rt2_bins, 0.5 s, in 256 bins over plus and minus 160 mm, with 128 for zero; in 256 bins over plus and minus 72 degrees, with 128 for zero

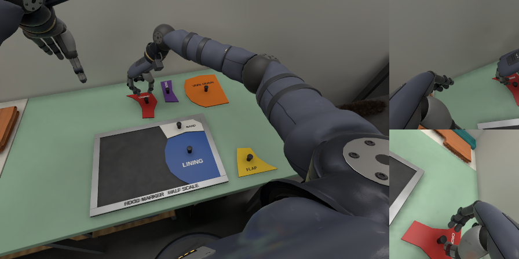R 673 -165 70, -1 0 -100, 49 87 0, 26, tips 14 27 124, 24 67 125, 6 68 125, -10 40 66, -21 39 60. L 611 -9 279, 0 0 -100, -100 0 0, 96, tips 15 12 123, 21 -106 124, 4 -106 125, -13 -107 122, -28 -104 102. Camera 113 -39 562, 50 -32 -81, -53 -85 0

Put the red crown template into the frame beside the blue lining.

0 130 128 115 128 128 128 199 129 130 128 128 127 128 128 127 128 128 128 128 128 128 128 128 128 128 128 128 128 0 128 128 128 128 128 128 128 128 128 128 128 128 128 128 128
